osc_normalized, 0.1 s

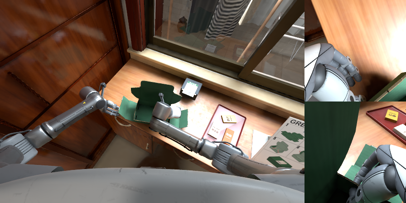R 533 -97 34, 38 20 -91, 7 -98 -18, 0, tips 18 43 122, 20 56 122, 7 48 68, -11 46 60. L 523 222 50, -7 -81 -58, -23 -55 80, 25, tips 15 -30 134, 25 -71 135, 7 -72 135, -12 -72 132. Base. Head 2 58. Camera 122 4 816, 53 2 -85, 4 -100 0

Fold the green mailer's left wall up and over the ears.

[0.000, 0.000, 0.000, 0.000, 0.000, 0.000, 1.00, 0.000, 0.000, 0.000, 0.000, 0.000, 0.000, 0.000, 0.000, 0.000, 0.000, 0.000, 0.000, -0.011, -0.061, 0.031, -0.041, 0.006, -0.008, 0.35, -0.002, 0.023, 0.000, 0.000, -0.020, 0.000, 0.000, -0.023, 0.000, 0.000, -0.023, 0.000, 0.000, 0.000, 0.000, 0.000, 0.000]
